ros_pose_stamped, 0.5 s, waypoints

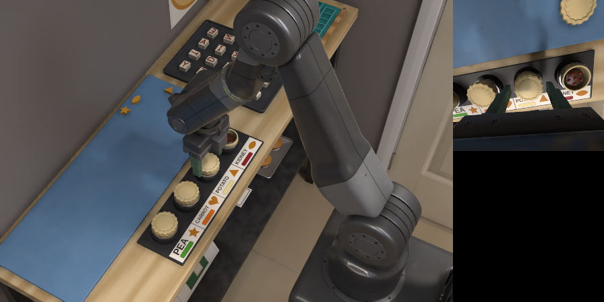R 473 -87 50, 0 0 -100, -11 -99 0, 66. Base. Camera 13 663 1226, 29 -54 -79, -88 -48 0
pose: {position: {x: 0.4725, y: -0.0869, z: 0.0503}, orientation: {x: -0.998, y: 0.055, z: -0.002, w: 0.002}}
gripper: {position: 0.0659}
base: {forward: 0.0000, left: 0.0000, turn_left: 0.000}

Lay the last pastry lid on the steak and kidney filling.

pose: {position: {x: 0.5048, y: -0.1157, z: 0.0772}, orientation: {x: -0.999, y: 0.050, z: 0.001, w: 0.000}}
